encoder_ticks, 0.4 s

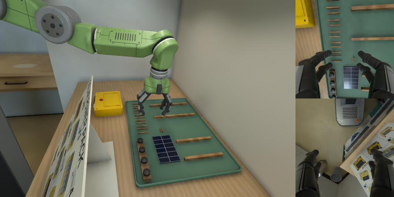R joints -20 -44 90 73 105 164 35, 378 -90 1058, 0 0 -100, 0 100 0, 126, tips 18 -74 147, 18 74 147, -18 74 147, -18 -74 147. L joints 40 6 54 28 139 112 -29, 429 514 890, -11 3 -99, 68 73 -5, 66, tips 18 41 147, 18 -41 146, -18 -41 146, -18 41 147. Torso joints 823. Base. Camera 736 78 1237, -53 69 -49, 78 63 5
1824,1547,3069,2874,3247,3918,2446,126,18,-74,147,18,74,147,-18,74,147,-18,-74,147,2498,2117,2659,2368,3625,3318,1717,66,18,41,147,18,-41,146,-18,-41,146,-18,41,147,823,0,0,2048

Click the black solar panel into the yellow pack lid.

1823,1542,3077,2870,3244,3921,2444,126,18,-74,147,18,74,147,-18,74,147,-18,-74,147,2391,2271,2524,2274,3741,3169,1921,66,18,42,146,18,-41,146,-18,-41,147,-18,42,147,822,0,0,2048
